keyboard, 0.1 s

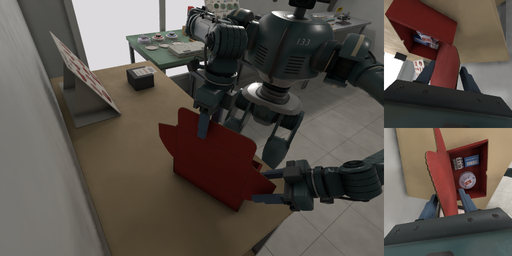R 69 347 404, -5 100 -7, 56 9 82, 52. L 210 461 312, -70 64 31, -36 5 -93, 60. Base. Camera 620, 5 66 75, 100 -8 0

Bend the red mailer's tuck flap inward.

R> x40 L> r1 x40
